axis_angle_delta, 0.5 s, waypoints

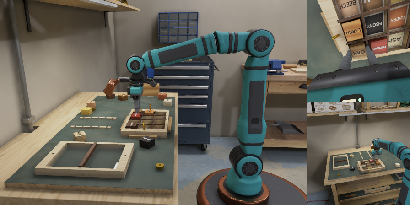R 607 22 60, 0 0 -100, 2 100 0, 42. Base. Camera 443 1218 466, 7 -95 -29, -100 -7 -1

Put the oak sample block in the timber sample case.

position: 0.0 0.0 -0.3; gripper: 4.5
